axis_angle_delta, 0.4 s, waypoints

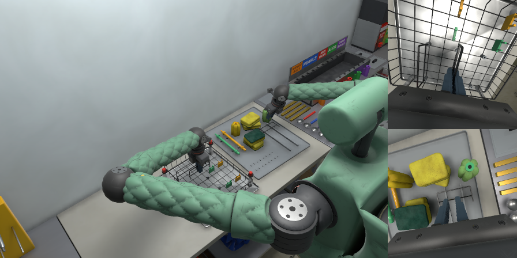R 769 -473 913, 32 -1 -95, -3 -100 0, 16. L 705 88 928, -4 0 -100, -100 -1 4, 3. Base. Camera -216 740 2171, 62 -43 -66, -61 -79 -6

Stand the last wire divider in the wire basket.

right position: 1.0 -6.3 -3.9; rotation: 0.03 1.00 -0.01 18.0
left position: -0.7 2.2 -2.6; rotation: 0.18 0.98 -0.01 0.5; gripper: 0.0
base: 0.0 0.0 0.0
